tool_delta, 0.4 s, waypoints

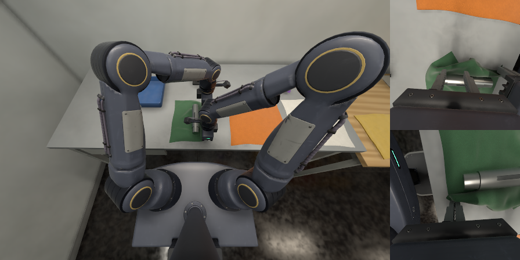R 54 609 272, 0 100 0, 0 0 100, 2. L 53 558 423, 0 100 0, 0 0 -100, 42. Base. Head 0 63. Camera 1489, 0 89 45, 100 0 0

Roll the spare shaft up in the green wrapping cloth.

R500500500500500500498 L510495513500499505493 B500500500
